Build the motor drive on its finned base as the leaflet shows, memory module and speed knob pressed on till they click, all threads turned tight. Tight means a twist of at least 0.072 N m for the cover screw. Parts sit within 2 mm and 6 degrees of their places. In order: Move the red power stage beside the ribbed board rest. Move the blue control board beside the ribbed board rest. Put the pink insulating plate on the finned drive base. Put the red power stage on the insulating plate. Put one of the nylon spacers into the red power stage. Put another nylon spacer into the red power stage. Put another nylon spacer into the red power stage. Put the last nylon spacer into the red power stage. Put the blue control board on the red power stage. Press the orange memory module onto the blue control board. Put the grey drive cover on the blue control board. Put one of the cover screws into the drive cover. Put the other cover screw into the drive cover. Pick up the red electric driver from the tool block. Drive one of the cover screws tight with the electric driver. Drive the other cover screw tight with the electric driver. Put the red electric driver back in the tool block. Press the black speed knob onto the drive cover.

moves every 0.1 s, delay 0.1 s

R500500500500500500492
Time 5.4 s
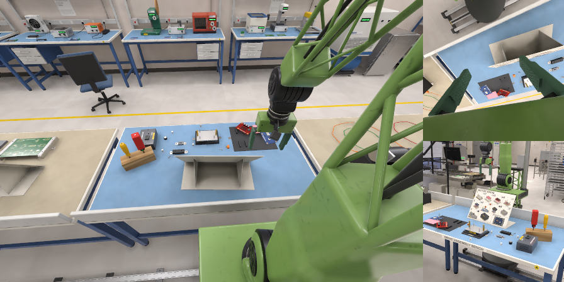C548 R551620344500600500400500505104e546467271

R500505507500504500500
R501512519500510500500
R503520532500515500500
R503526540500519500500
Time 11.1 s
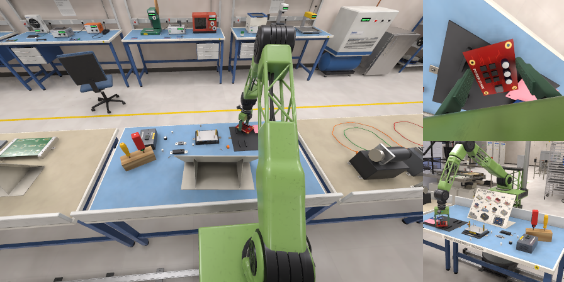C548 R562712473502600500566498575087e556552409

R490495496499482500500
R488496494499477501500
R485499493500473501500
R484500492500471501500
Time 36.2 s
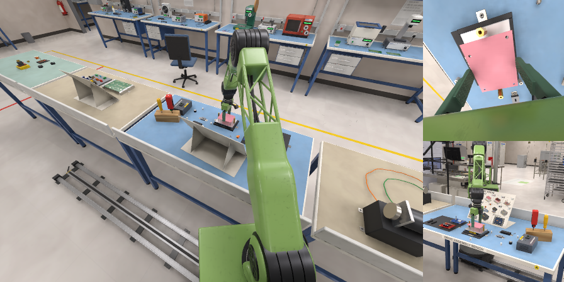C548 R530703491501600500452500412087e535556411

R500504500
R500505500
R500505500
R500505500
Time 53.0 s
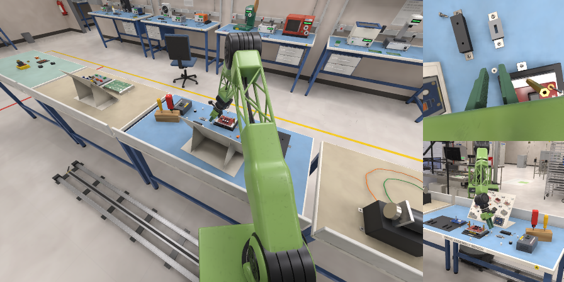C548 R498711490463591520548501588022e529559412

R500523498501500500500
R499522499
R500513500
R500506500
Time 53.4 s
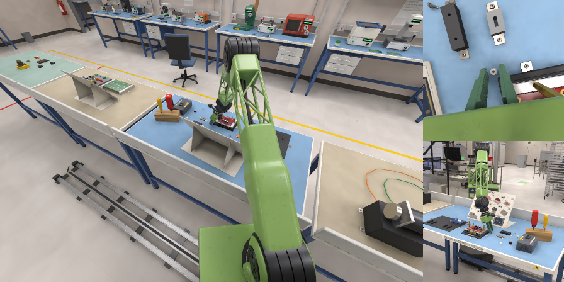C548 R498719489463590520548500588022e529564414

R500503500
hold
hold
R500500500500500500478
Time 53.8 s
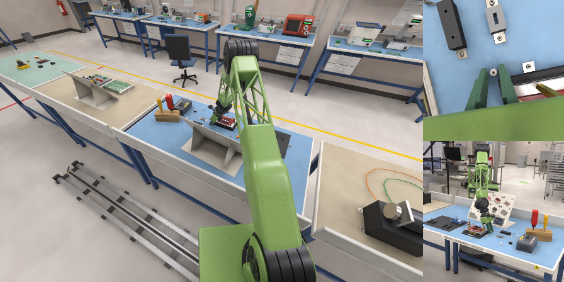C548 R498720490463590521548500588022e528565415

hold
hold
hold
hold
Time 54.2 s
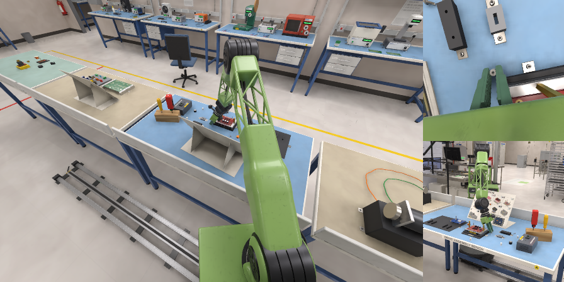C548 R498720490463590521548500588011e528565415

hold
hold
hold
R500487500
R501472500
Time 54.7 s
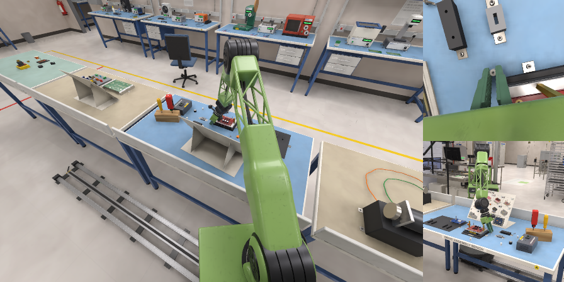C548 R498720489463590520548500588011e528565415

R504460500500501500500
R506459501499503500500
R511466500499505500500
R515476500500508500500
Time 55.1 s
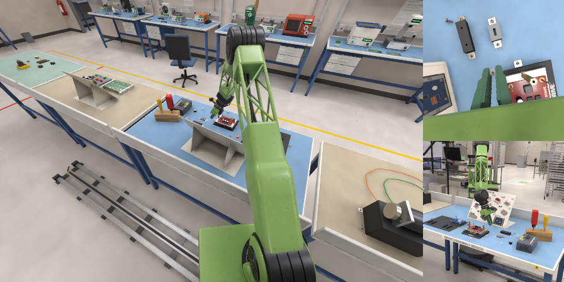C548 R500703490463590522551500586011e530554409

R520487501500510500500
R523496502500511500500
R522503502500511500500
R518508501500509500500
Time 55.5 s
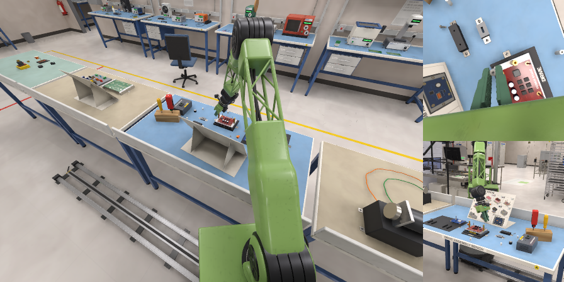C548 R509698490467590527563500577011e534547406

R509512500500505500500
R504515500
R501510500
hold
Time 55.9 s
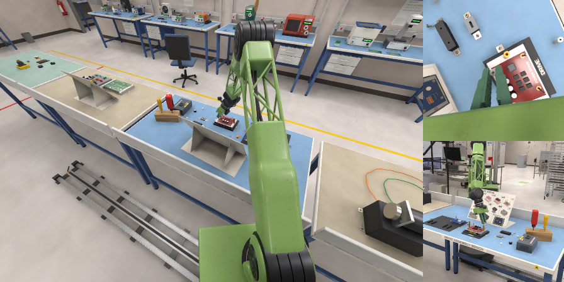C548 R513703490469590529568500573011e537550407

hold
hold
R500501500500501500500
R500502500
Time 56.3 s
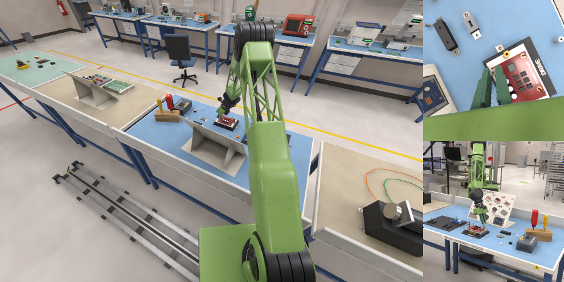C548 R513704490469590529568500573011e537550408

R500504500
R500505500500499500500
R500505500
R500505500
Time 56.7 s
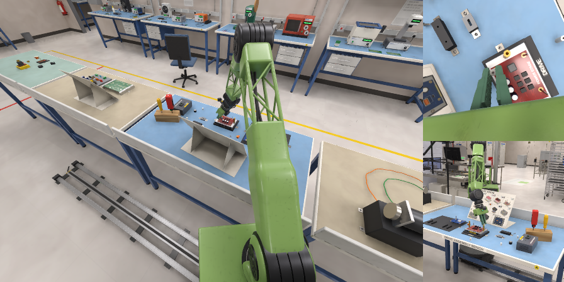C548 R513705490469590529568500573011e537551408

R500505500
R500504500
R500504500
R500505500
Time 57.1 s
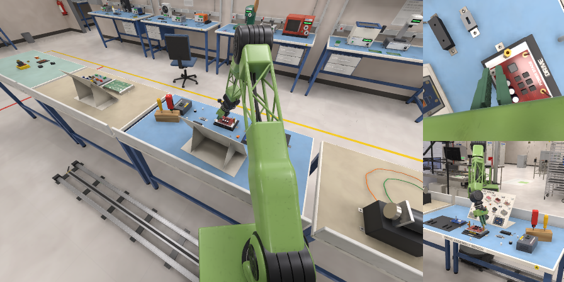C548 R513708490469590529568500573011e537553409

R500505500
R500505500
R500505500
R500505500
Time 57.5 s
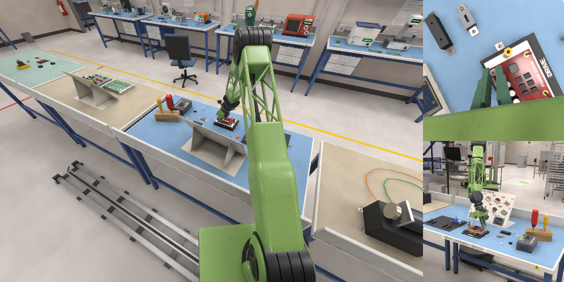C548 R513710490469590529568500573011e537554410

R500504500
R500503500
hold
hold
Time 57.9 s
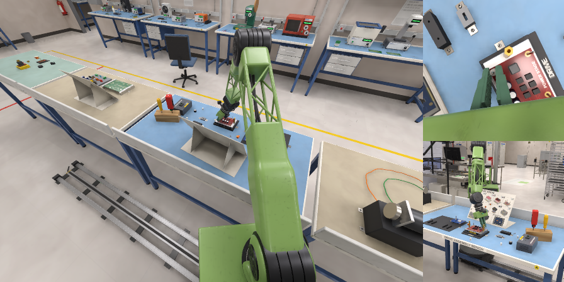C548 R513711490469590529568500573011e537556411

R500500500500500500511
hold
hold
hold
hold
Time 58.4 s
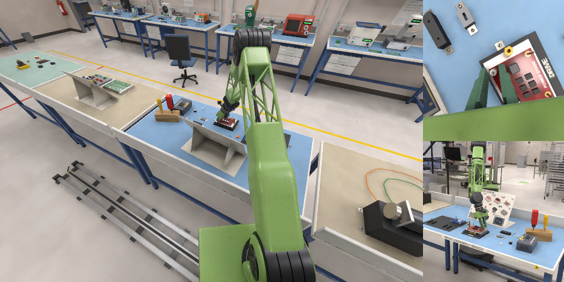C548 R513711490469590529568500573022e537556411

hold
R500487500
R500472501
R498462504500501500500
R494462509500502500500
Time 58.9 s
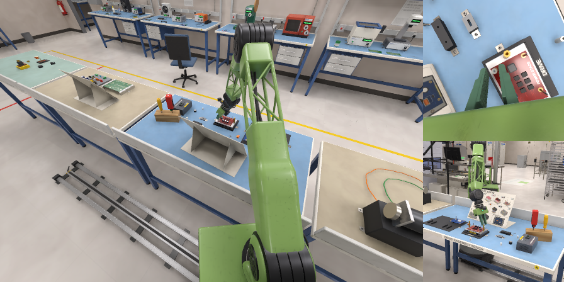C548 R513703491469590529569500573022e537551409

R489468515500502500500
R485475522500503500500
R480486531500505500500
R475493538501506500500
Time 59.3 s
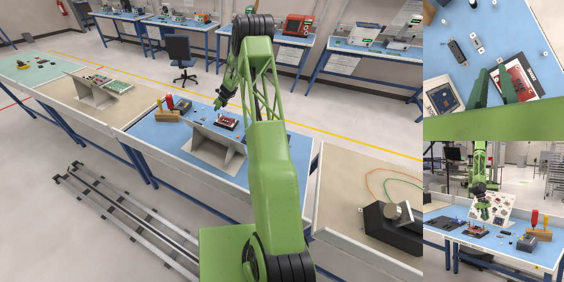C548 R508690499470590531572500570022e534545404

R472498542501507500500
R471499544501507501500
R471500544501507501500
R471501543502507501500
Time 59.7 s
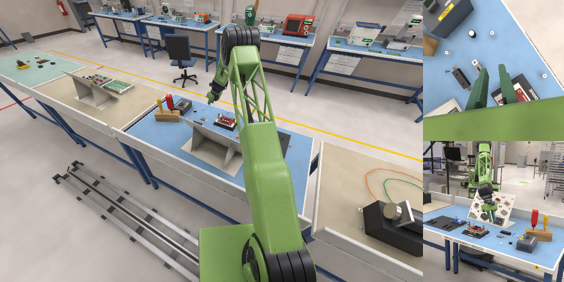C548 R495689518473590534578500562022e526554409

R473505541502506500500
R477510537501506500500
R481518529501505501500
R486526521502503501500
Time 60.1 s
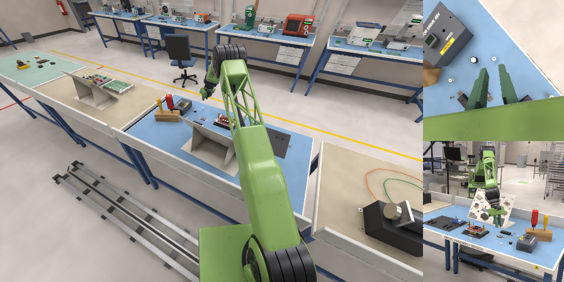C548 R484692535476590537584500554022e518569415

R491534514502502501500
R495539508
R498533503
R499523501
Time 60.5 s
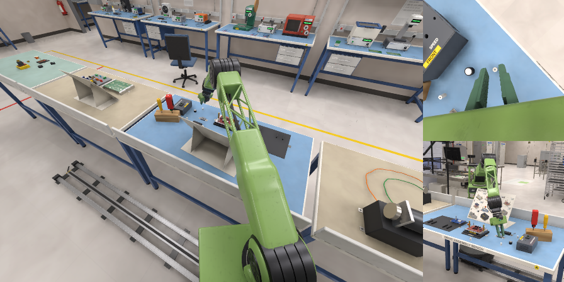C548 R481707540476589539585500552022e514584421

R500512499
hold
R500500500
hold
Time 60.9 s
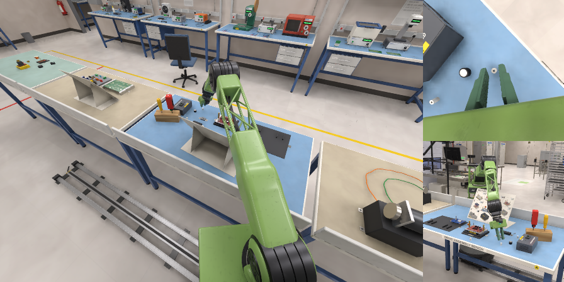C548 R481711540476589539585500552022e514589422

R500502500
R499512499
R498522499
R499522500
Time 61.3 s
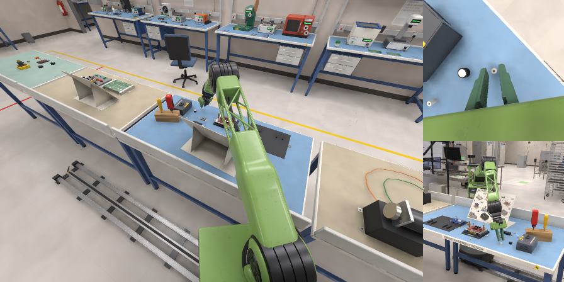C548 R480715540476589539585500552022e514590423

R500512500
R500505500
hold
hold
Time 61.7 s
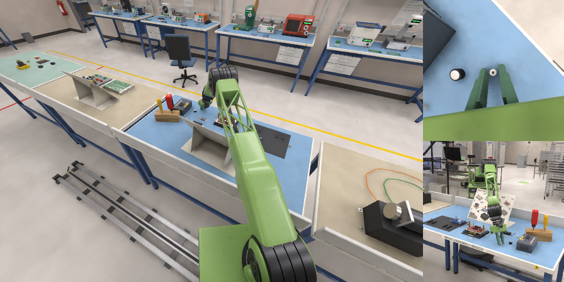C548 R480720540476589539585500552022e513595424

hold
R500500499499500500478
hold
hold
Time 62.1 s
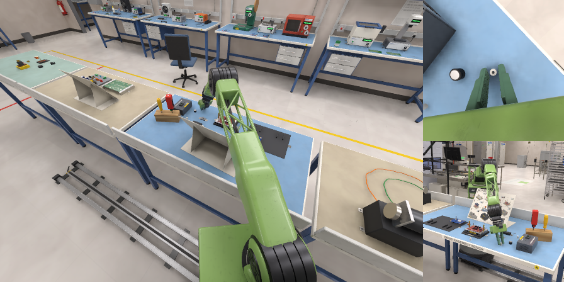C548 R480720540476589539585500552016e513595424

hold
hold
hold
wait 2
R500486501
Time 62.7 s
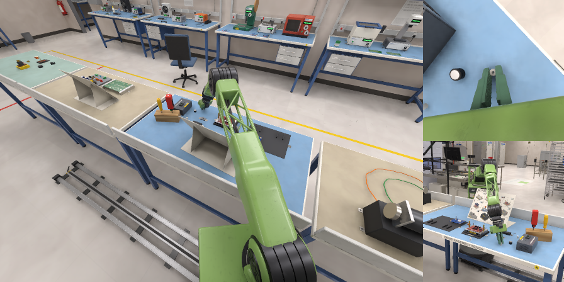C548 R480720540476589539585500552010e513595424

R500471500
R503459497
R506457494
R511462488
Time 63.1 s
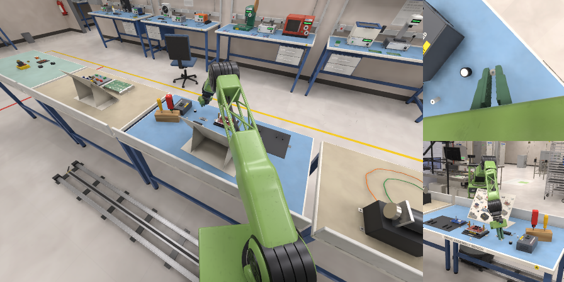C548 R481709539476589539585500552010e514587422

R516470482
R523481475
R530489468
R534494463
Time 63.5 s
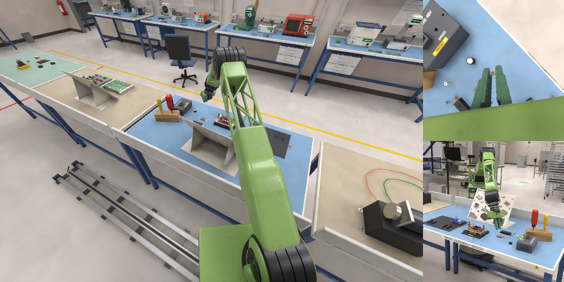C548 R488696531476589539585500552010e519570416

R535498461
R536501461
R536501461
R536500461
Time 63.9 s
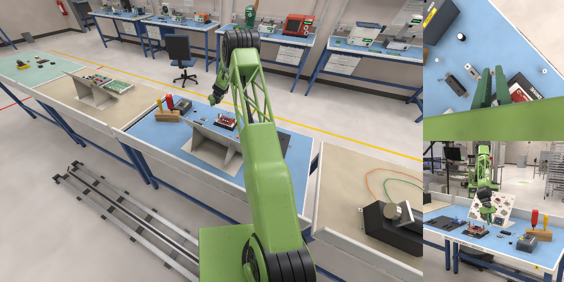C548 R503694515476589539585500552010e528555410

R536500460
R536501460
R536501461
R535504462
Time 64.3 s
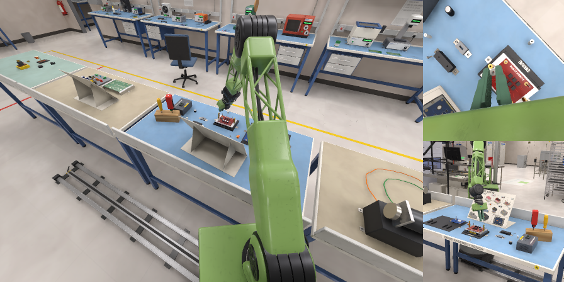C548 R519694497476589539585500552010e538544404

R532506464
R525511471
R517515480
R509519490
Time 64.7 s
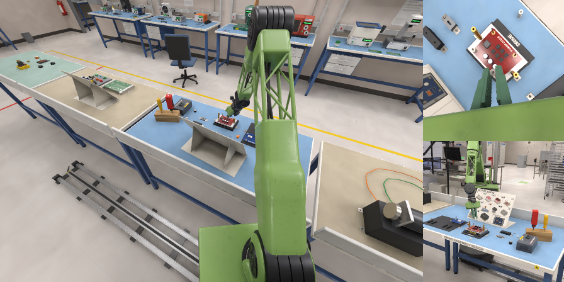C548 R533697482476589539585500552010e547539401

R504518496
R501511500
R500503501
R499500500
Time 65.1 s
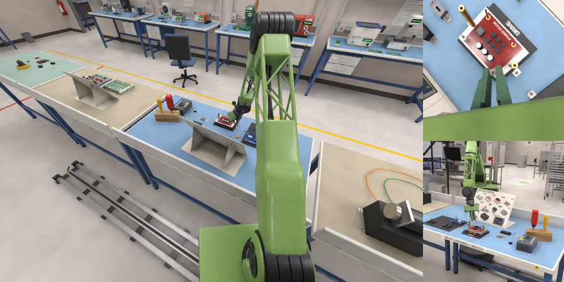C548 R536704479476589538585500552010e549543403

hold
R500500500
hold
R500500500
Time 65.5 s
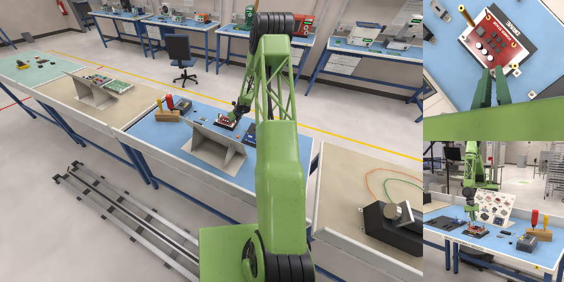C548 R535704479476589539585500552010e549543404

R499501500
R499503500
R500505500
R500506500
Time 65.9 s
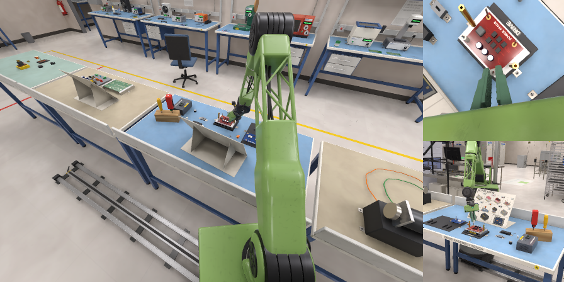C548 R535704479476589539585500552010e549544404

R500505500
R500505500
R500506500
R500506500
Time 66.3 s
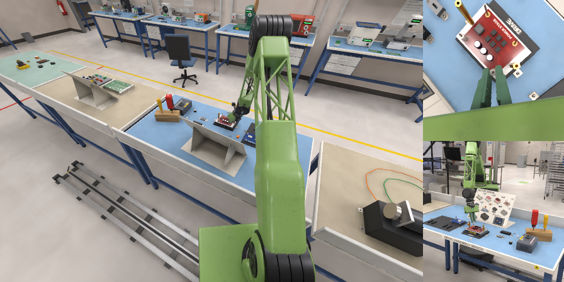C548 R535707479476589539585500552010e549546405

R500505500
R500505500
R500505500
R500505500
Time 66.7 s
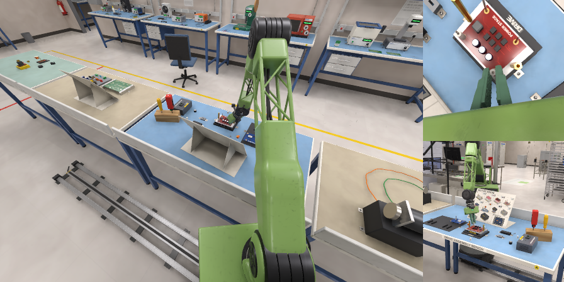C548 R535709479476589539585500552010e549548406

R500505500
hold
hold
R500500500
